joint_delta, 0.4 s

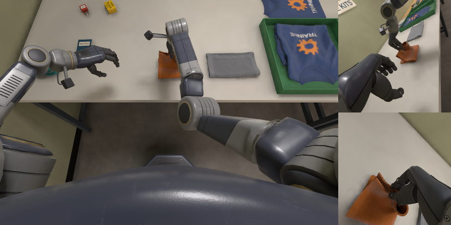R joints -35 49 34 44 -32 -58 14, 637 -11 78, -12 0 -99, 99 0 -12, 0, tips 14 37 125, 22 50 126, 4 51 126, -12 47 122, -28 49 109. L joints -102 -60 82 87 109 -46 -65, 491 238 163, 18 -26 -95, -55 77 -31, 50, tips 15 -15 124, 21 -79 125, 4 -80 125, -13 -79 122, -28 -82 109. Torso joints 685. Base. Head 0 69. Camera 90 2 720, 36 0 -93, 0 -100 0

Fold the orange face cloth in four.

R565567486325472545532500t504533485i497482491m501490495r500500500l500500500 L500500500500500500500501t500500500i500500500m500500500r500500500l500500500
